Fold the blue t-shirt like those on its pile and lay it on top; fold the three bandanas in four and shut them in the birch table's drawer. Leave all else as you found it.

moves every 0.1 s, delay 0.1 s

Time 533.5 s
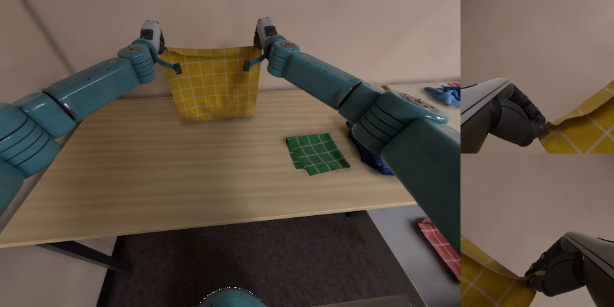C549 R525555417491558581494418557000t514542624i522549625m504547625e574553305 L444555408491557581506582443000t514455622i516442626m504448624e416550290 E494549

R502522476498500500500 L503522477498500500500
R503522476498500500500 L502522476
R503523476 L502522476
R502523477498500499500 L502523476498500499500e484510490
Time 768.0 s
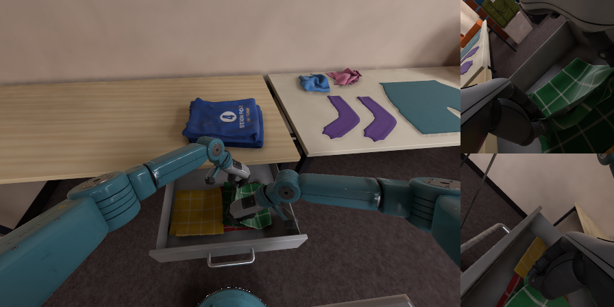C549 R509645301491600501401491491000t514546621i519554625m504554624e601578283 L508647336493600501401493490000t516456622i519442625m505447623e442579285 E494549

R506483501501501497500 L507487501501499496500e494495503
R506484501501500497500 L508487501501500496500
R507484501501500497500 L508488501501500496500t503480490
R510486502501501497500 L509489502502499495500
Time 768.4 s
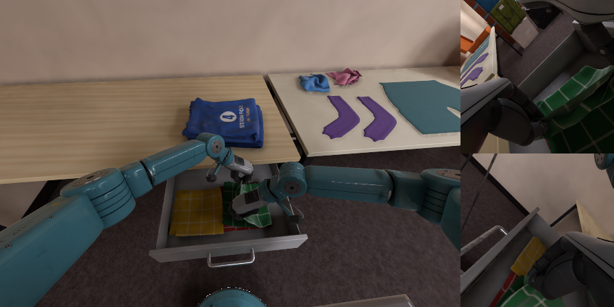C549 R511639302495600503400495492000t514546621i519554625m504554624e604574284 L511642336498600503401498489000t516456622i519442625m504447623e440578285 E494549

R512489502502501497500 L510491502502499495500
R514490503502501497500 L512492502502500495500
R514491503502501497500 L514492503502500494500
R515491503501501496500 L513493503503499494500
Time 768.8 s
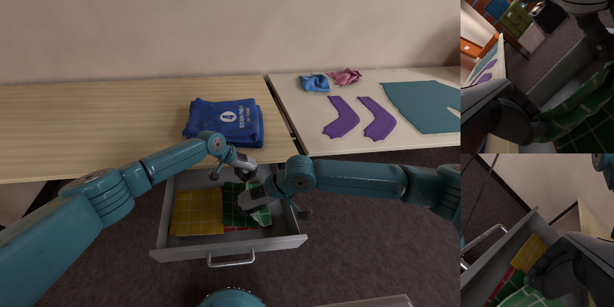C549 R517634303499600505400499493000t514546621i519554625m504554624e608570283 L516638337505600506401506488000t516456622i519442625m504447623e441578285 E494549

R515492503501501496500 L513493502503499495500
R515491503502502497500 L513492502503499495500
R515492502502502497500 L514493503502499494500
R515492502502501497500 L514494503502499494500
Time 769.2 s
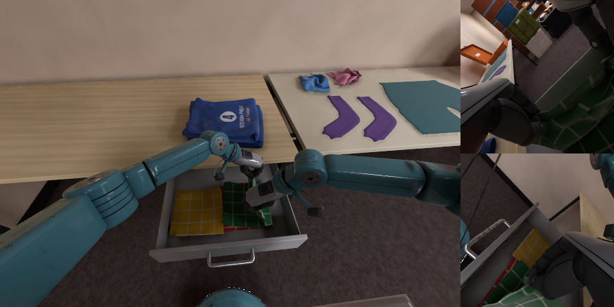C549 R524630304505600508400505496000t514546621i519554625m504554624e612567281 L523635339514599510402515487000t516456622i519442625m504447623e442579285 E494549

R514494503502501497500 L514496503502500495500
R514496503502502497500 L515497503503500495500e508499500
R514497503501502497500 L517498503503500494500e508497501
R514498503501502497500 L517499503503499494500e509496501
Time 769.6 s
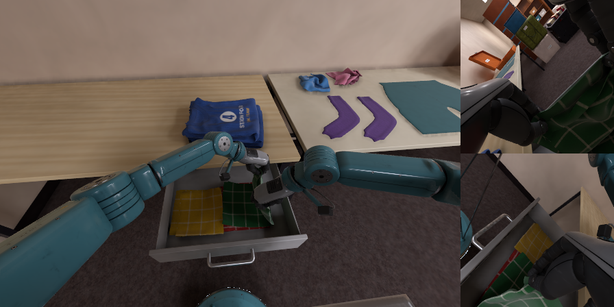C549 R529629305508599510400509498000t514546621i519555625m504554624e615564279 L529633340520597513403522488000t516456622i519442625m504447623e446579285 E494549

R513498503502502497500 L516501503503499495500e511498500
R511500503502502497500 L515503502503500495500e512499499
R509502503502502498500 L513506502503500496500e513501498
R505503504 L509508502502500497500e512501498
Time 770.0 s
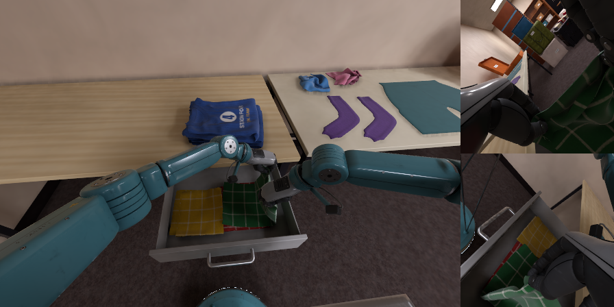C549 R535628307513598512401513501000t514546621i519555625m504554624e618563277 L535634341528595517405530488000t516456622i519442625m504447623e451578284 E494549

R502503503501501500500 L506508501e509502498
R500502501501501500500 L503505501501500499500e505501499
Le501501499
hold
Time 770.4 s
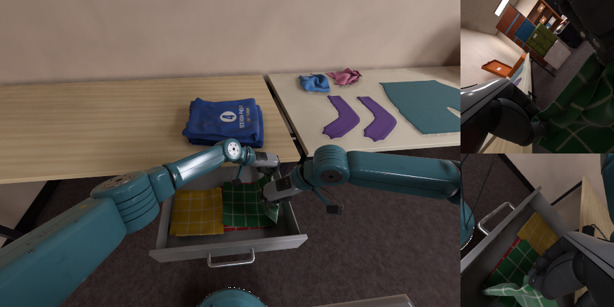C549 R536629308513598513401513503000t513546621i519555625m504554624e618563276 L538636342530594518406532489000t516456622i519442625m504447624e453579284 E494549

hold
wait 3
L500500500
R499500500 L499500500
R496500500500500501500 L496500500500500501500
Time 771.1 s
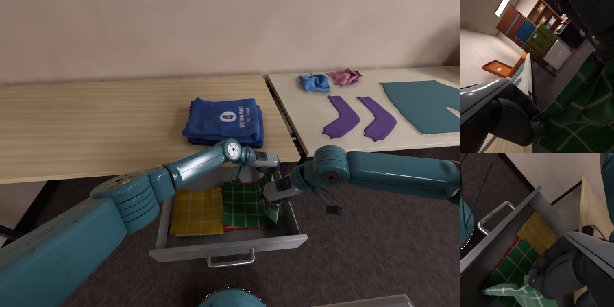C549 R535629308513598513401513503000t513546621i519555625m504554624e618563277 L538636341530594518406532489000t516456622i519442625m504447624e453579284 E494549

R492501499500500502500 L493500501500500503500
R488501499501500503500 L489499501500500504500
R486501499501500504500 L487499500500500504500
R484500499501500504500 L486499501500500505500
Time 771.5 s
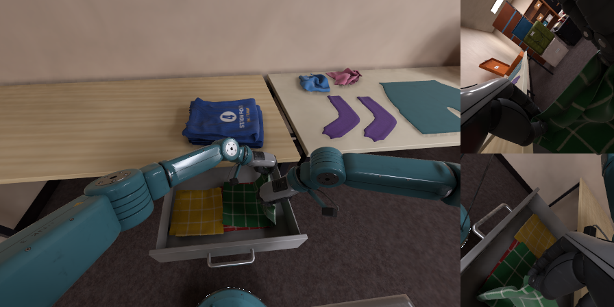C549 R531630308509599514400509503000t513546621i519555625m504554624e616565278 L533636342525595518404527489000t516456622i519442625m504447624e449577285 E494549

R484501500501500504500 L486500501500500505500
R484501499501500504500 L486500500500501505500
R484501499501499504500 L486499500499501504500
R485501499500499504500 L486499500499500505500
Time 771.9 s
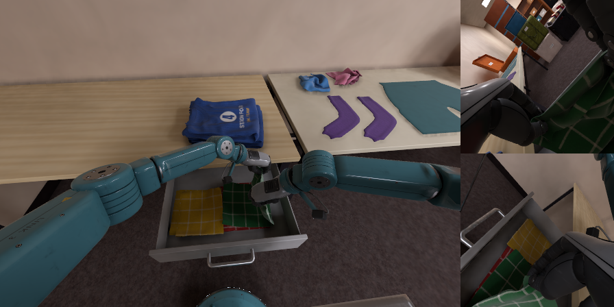C549 R524630307504599515400503503000t513546621i519555625m504554624e613568279 L527636342519597518403521489000t516456622i519442625m504447623e444575287 E494549

R485502499500500504500 L486500501500500505500
R485503499501500504500 L487501501500500504500
R486505499501500503500 L488504500500500504500
R487508500501500503500 L489507500500500504500
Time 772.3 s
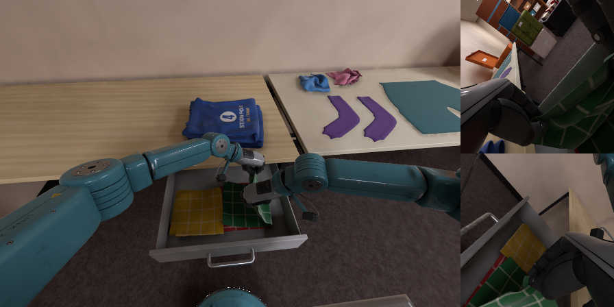C549 R518632307499599515400498503000t513546621i519555625m504554624e610571281 L522636342512598518402514489000t516456622i519442625m504447623e441573288 E494549

R488510500501500503500 L490508501500501504500
R489511500500500503500 L490509501500501504500
R489511500501500503500 L491509500500500504500
R488511500501500503500 L490510500500500504500
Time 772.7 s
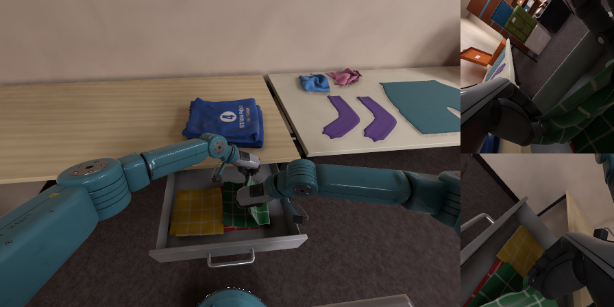C549 R512637307494598516400493503000t513546621i519554625m504554624e607575281 L517640342506598517401508490000t516456622i519442625m504447623e440573288 E494549

R488511500501500503500 L490509500500500503500
R489511500e492506502 L490509500500500503500e499498501
R489511500501500502500 L490510500500500504500e500498501
R488510501501500503500 L490509501500501504500
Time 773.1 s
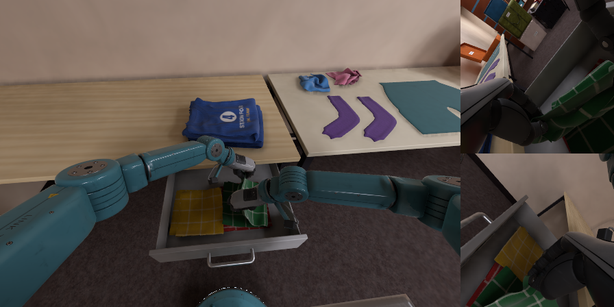C549 R508641308491598517400491503000t513546621i519554625m504554624e603578282 L513644342502598518401503490000t516456622i519442625m504447623e439573288 E494549

R489511500500500503500 L491510500500501503500
R491512500501500503500 L492510500500500503500
R492514500501500503500 L493511500501500503500
R493514499501499503500 L494512500501501503500
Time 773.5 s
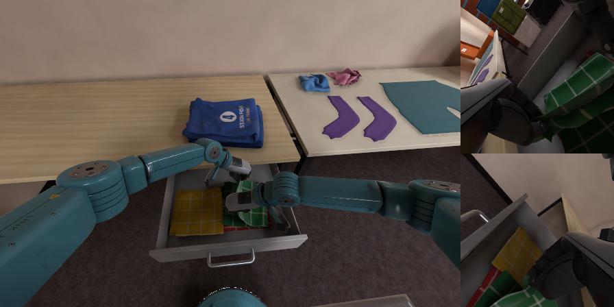C549 R503646308487598518401486502000t513546621i519554625m504554624e600582282 L509648342497598518400499491000t516456622i519442625m504447623e439575287 E494549

R493514500501499503500 L494512500500501503500
R493514500 L494512501500501503500
R493514500501500502500 L494512501501501503500
R493514500501500503500 L494512501501501503500
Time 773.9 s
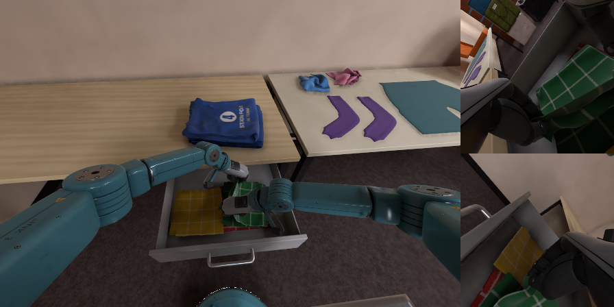C549 R500652308484597519401483501000t513546621i519554625m504554624e597585281 L506653342494598518400495492000t516456622i519442625m504447623e441577286 E494549

R493515500501500503500 L495512500500500503500
R495515500501499503500 L496513501500500502500
R496514500500499503500 L497512501
R497511500 L498510500500500501500
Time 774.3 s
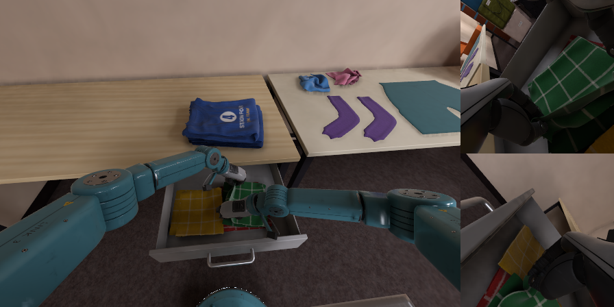C549 R497659308479596519402478500000t513546621i519554625m504553624e594588281 L504659342491598518401492493000t516456622i519442625m504447623e444579285 E494549

R498508500500500501500 L499506500
R499503500501500501500 L500503500
R500501500
hold
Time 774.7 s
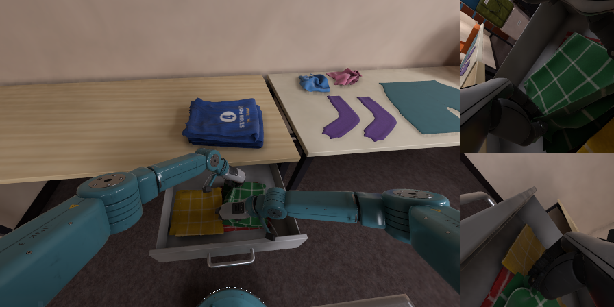C549 R497660308478596520403477500000t513546621i519554625m504553624e593588281 L504660342490598518401491493000t516456622i519442625m504447623e445580284 E494549

hold
R501500499t504517492i501484493m500494497 Lt502481491i501518493
R501500497t503508497i501490496m500498498 L499499499t501490496i502512496m500501500
R501498497t502491502i501504500m500507501 L498497498t500507501i502499499m500492501
R500494499t501490503i500504500m500505501 L498494499t499509502i501499500m500494502
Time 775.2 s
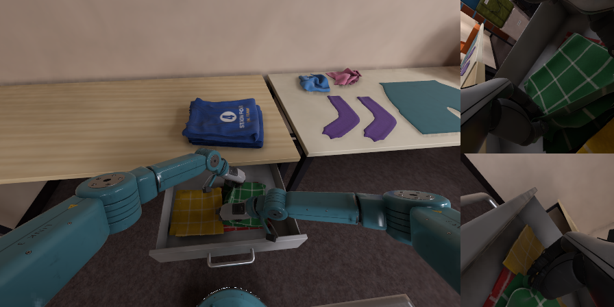C549 R497660307478596520403477500000t514542622i520556625m504557625e594589280 L503659342490598518401491493000t516459623i521443625m504444624e444579284 E494549

R500492500t501483503i501510500m500510501 L499492499t498515502i500492500m500489501
R500492500t500491502i501505501m500503501 L499492499t499509502i500496501m500497501
R501492499t500491500i500507500m500507500 L499493498t500509500i500493500m500493500
R501492500t500498500i500501500m500502500 L499493498t500502500i500499500m500499500
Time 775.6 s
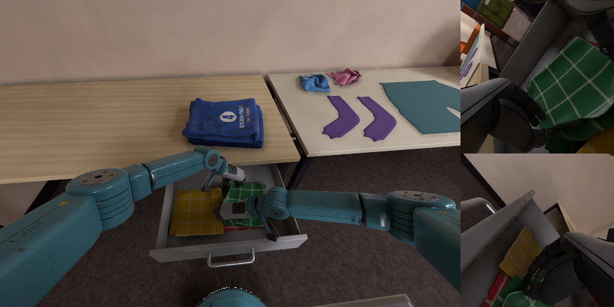C549 R498657307478596520403477500018t515530625i521563625m504563626e595588280 L503657341490598519401491493018t515470625i521437626m504437625e440578285 E494549

R501492500t500494500i500506500m500507500 L498492499t500506500i500494500m500493500e492492504
R500492500t500498500i500502500m500502500 L499492499t500501500i500498500m500498500
R501493500t500493500i500507500m500507500 L499492499t500506500i500493500m500493500
R501493500 L499493499t500505500
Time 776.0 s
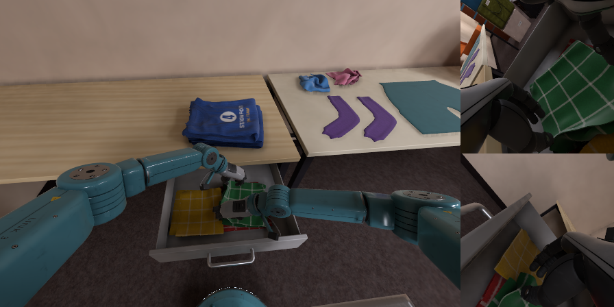C549 R498653307478596520403478500027t515526624i521568625m504568625e596587280 L503653341490598519401491493027t515474624i521432626m504432625e437575287 E494549

R500494500m500504500 L499494499
R500495500 L499496499
hold
L500499500
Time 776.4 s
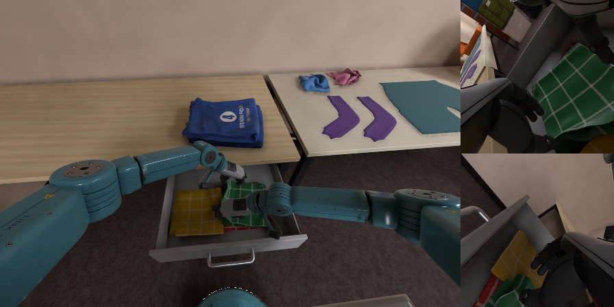C549 R498651307478596520403477500035t515522624i521572625m504572625e597586280 L502651341490598518401491493035t515478624i521428626m504428625e436574287 E494549

hold
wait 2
R503494499499501499500 L496494496499499499500
R507486499498502498500 L492486492498497498500
R511478499498503497500 L486477489498496496500
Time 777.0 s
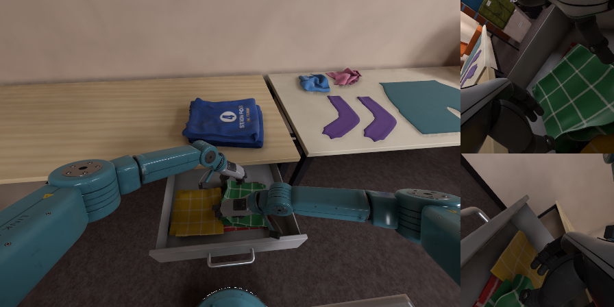C549 R499650307479596519402478501035t515522624i521572625m504572625e598586280 L501650339491598518401492492035t515478624i521428626m504428625e431572287 E494549

R514472499497504496500 L484472485497495495500
R516469499497504495500 L482469484496495494500
R516469499497505495500 L481470483495494494500e462483494
R518475499497506497500 L477474483496493495500
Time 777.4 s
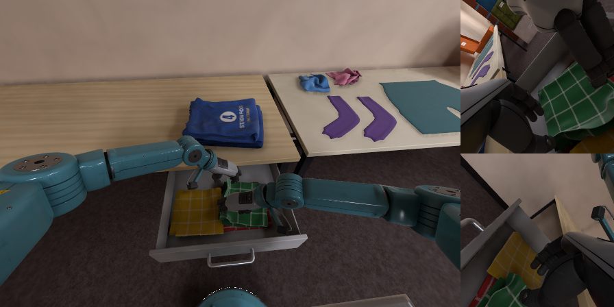C549 R505638306486598517402484507035t515521624i521572625m504572625e605580279 L495638333497599513401499485035t515478625i521428626m504428625e415566286 E494549

R520480500497507499500 L473477483497492497500
R522483500497508501500 L471480483498491498500
R522484499497508502500 L470481484498491498500
R523485499497508502500 L470482484498491498500
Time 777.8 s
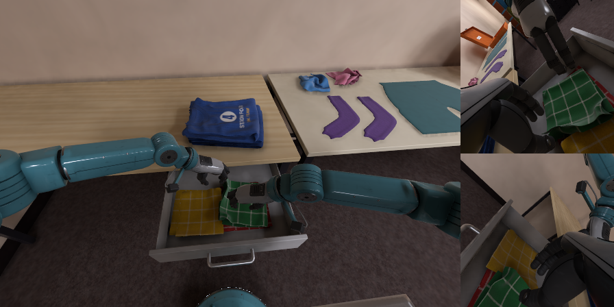C549 R514629306488598514403486519035t515521624i521572625m504572625e613575275 L484628326500600510404503473035t515478625i521428626m504428625e400560279 E494549

R523485500497508502500 L469481484498491498500
R522485500497509502500 L469482483498491498500
R522486499497509501500 L469482483497491498500
R523486500498508501500 L470481483497491498500e473485474
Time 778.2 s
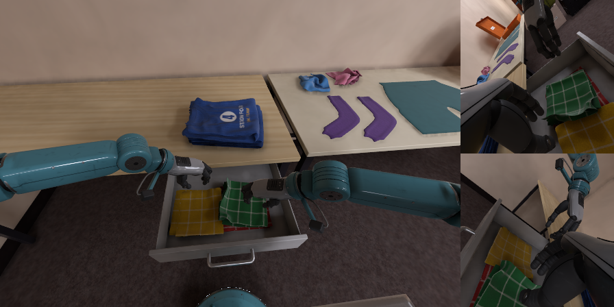C549 R523623305487598511406484531035t515521624i521572625m504572625e621569269 L471620319502600508409505460035t515478625i521428626m504428625e386556269 E494549

R523485500498508502500 L470481483498491498500
R523485500497509502500 L470482483498491498500
R522486499497509501500 L470483484498491498500
R518488500498507501500 L476485487499493498500
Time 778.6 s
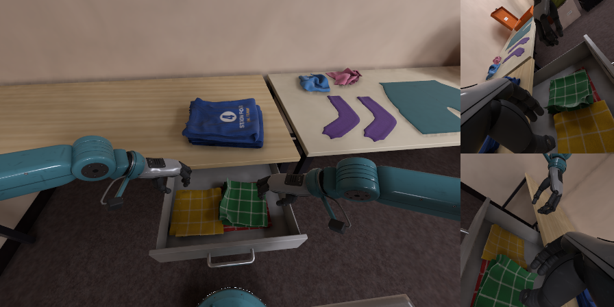C549 R533617305486599509412483543035t515521624i521572625m504572625e628561262 L458613312505600505415507448036t515478625i521428626m504428625e376551256 E494549

R513492500499504501500 L483489491499495499500
R507496500499502501500 L491495495499497500500
L496499499499499500500
L499500500
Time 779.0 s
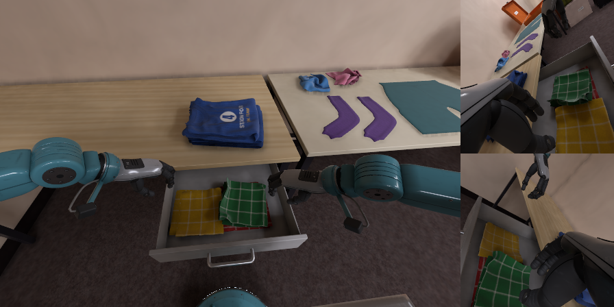C549 R537614305485598508414483549035t515521624i521572625m504572625e630558259 L452609308506600505419507442036t515478625i521428626m504428625e373549250 E494549

hold
hold
L507505503500497500500t500504500i500496500m500497500
L514510506500493500500t500502500i500498500m500498500
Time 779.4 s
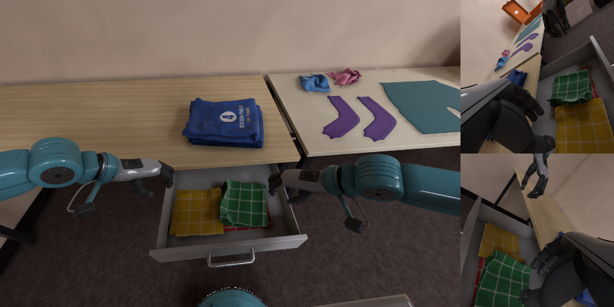C549 R538614305485598508414483549035t515521624i521572625m504572625e630558259 L453609309506600504420507441037t515479625i521427626m504427625e373550251 E494549

L522517509499489501500t500507500i500493500m500493500
L528521512499486501500t500502500i500499500m500499500
L531523513500484501500t500506500i500494500m500494500
L532522513500483500500t500502500i500499500m500499500
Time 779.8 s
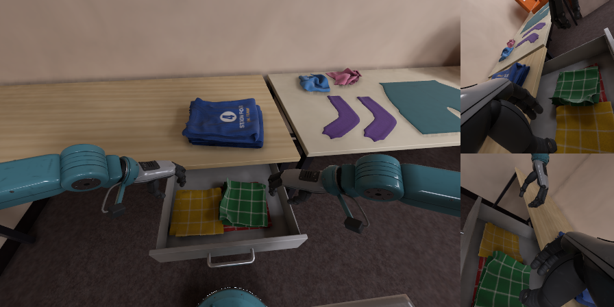C549 R537614305485598508414483549035t515521624i521572625m504572625e630558259 L463618313504600504432505427046t515484625i521423626m504423625e381558261 E494549

L532522514500483500500t500507500i500493500m500493500
L531523514500484501500t500502500i500499500m500499500e534527524
L531523514500484501500t501506500i500494500m500494500e536526522
L531523513500484501500t501502500i500498500m500498500e538526519
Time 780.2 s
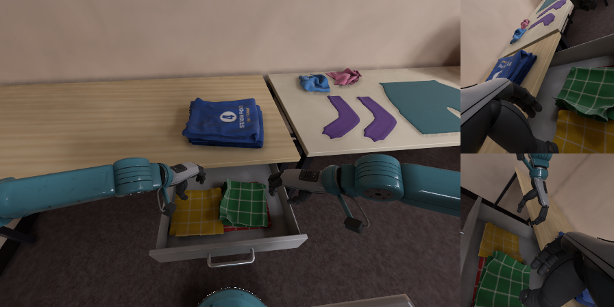C549 R537614305485598508414483549035t515521624i521572625m504572625e630558259 L475626318503600504449504414055t515488625i521418626m504418625e395569271 E494549

R500500500 L531524512500484501500t500507500i500493500m500493500e540526516
L531524512500486501500t500511500i500489500m500489500
L531524511499488500500t500516500i500487500m500485500
L531525510499490500500t500515499i500487500m500483500
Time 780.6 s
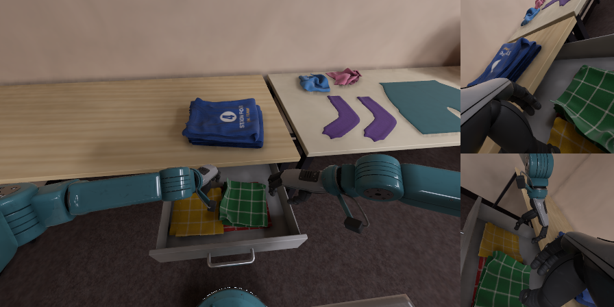C549 R537614305485598508414483549035t515521624i521572625m504572625e630558259 L488636324501600503468503405074t515497625i521409626m504409626e412579277 E494549

L531526510499490501500t500512498i500491499m500488500
L530525510499491501500i500493498
L524520508499493500500
L517514506499495500500e524505502
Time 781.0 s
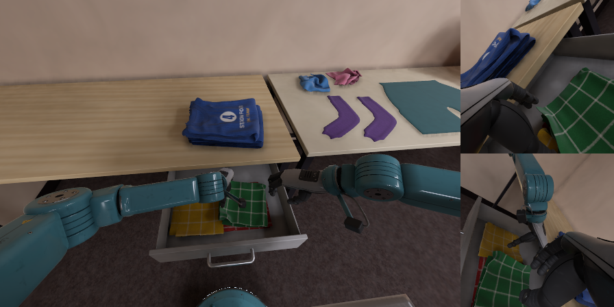C549 R537614305485598508414483549035t515521624i521572625m504572625e630558259 L500646328500600501482501402096t515512623i521399626m504395626e428586278 E494549

L509508503500497500500e513501502
hold
hold
hold
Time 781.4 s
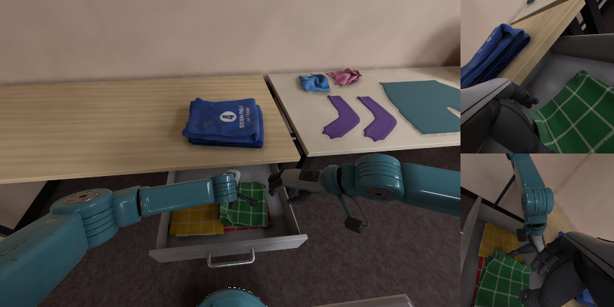C549 R537614305485598508414483549035t515521624i521572625m504572625e630558259 L504649329500600500485500401096t515512623i521399626m504394626e432586279 E494549

L500502500
L500505500
L499508500
L499510500
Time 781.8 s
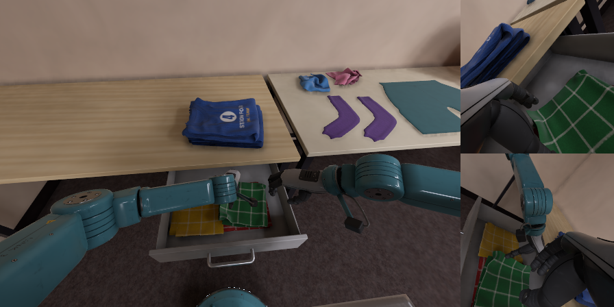C549 R537614305485598508414483549035t515521624i521572625m504572625e630558259 L504650329500600500485500401096t515512623i521399626m504394626e432587279 E494549

L499511500
L500512500
L500512500
L499511500
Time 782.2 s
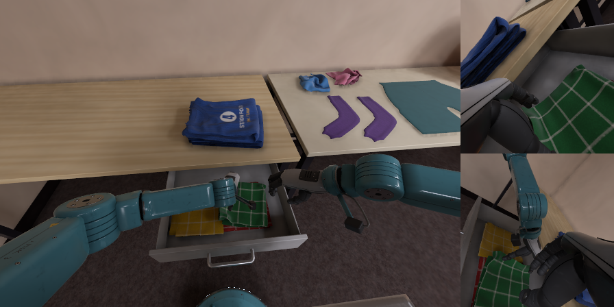C549 R537614305485598508414483549035t515521624i521572625m504572625e630558259 L503655329500600500485500401096t515512623i521399626m504394626e433589277 E494549

L498510500
L497510500
L494509501
L492508501
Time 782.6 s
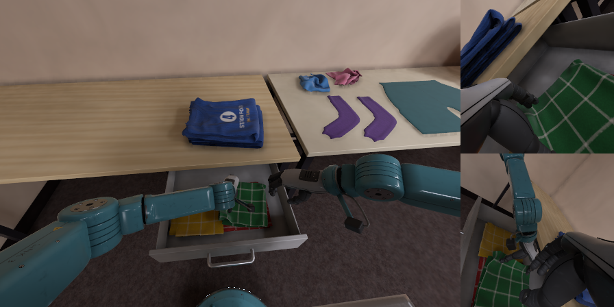C549 R537614305485598508414483549035t515521624i521572625m504572625e630558259 L502659329500600500485500401096t515512623i521399626m504394626e433590276 E494549

L491507501
L491507501
L490507502
L490506502
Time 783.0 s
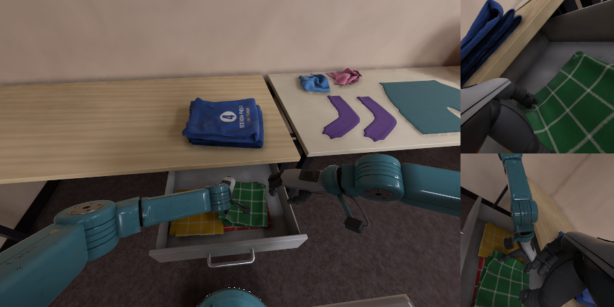C549 R537614305485598508414483549035t515521624i521572625m504572625e630558259 L499662329500600500485500401096t515512623i521399626m504394626e431591275 E494549

L492504501
L495503500
L497502500
hold
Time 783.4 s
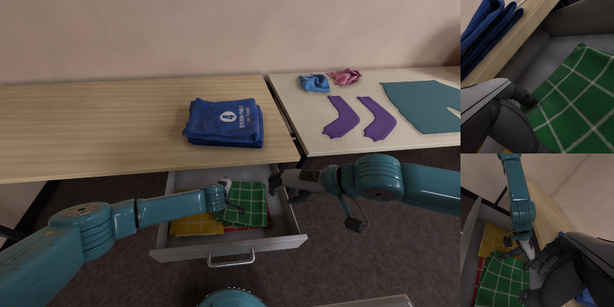C549 R537614305485598508414483549035t515521624i521572625m504572625e630558259 L496664330500600501485501401096t515512623i521399626m504394626e430591274 E494549

hold
hold
hold
L499491500e496494504
L498481499e491490506
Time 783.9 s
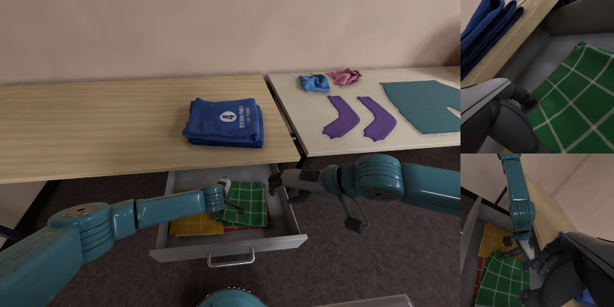C549 R537614305485598508414483549035t515521624i521572625m504572625e630558259 L495663330500600500485500401096t515512623i521399626m504394626e429591275 E494549

L493469497501500500500e482488506
L489463495501500500500e476487504
L485459495502500500500e473485503
L484458494502500500500e474484502
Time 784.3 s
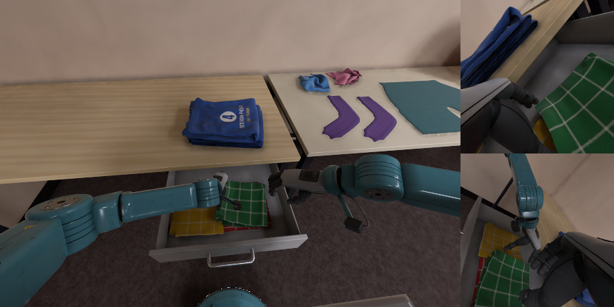C549 R537614305485598508414483549035t515521624i521572625m504572625e630558259 L491648328500600503485503401096t515512623i521399626m504394626e420585277 E494549

L483459494502500500500e474484501
L481461493502500500500e474484499
L474468491503499500500e470486493
L467475489503499500500e465487488
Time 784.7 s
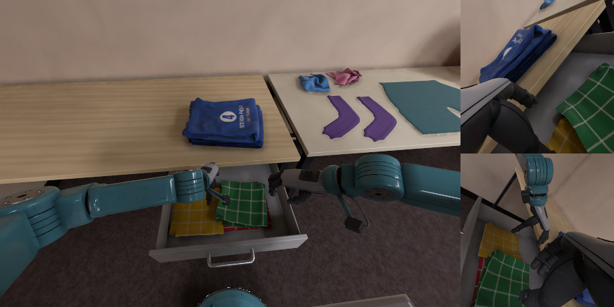C549 R537614305485598508414483549035t515521624i521572625m504572625e630558259 L483632325501600507486507401096t515512623i521399626m504394626e408579276 E494549

L463479488503498500500e463487484
L462479489503498499500
L462479489504498499500
L462479488504499500500
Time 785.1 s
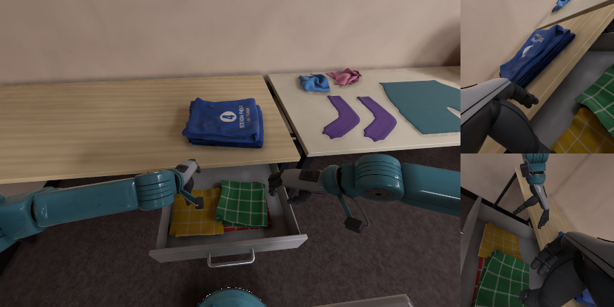C549 R537614305485598508414483549035t515521624i521572625m504572625e630558259 L467623320502599512488513401096t515512623i521399626m504394626e393573267 E494549

L463479487503499500500
L463479488503498500500e469479473
L463480488504498500500e470477470
L464480488504498500500
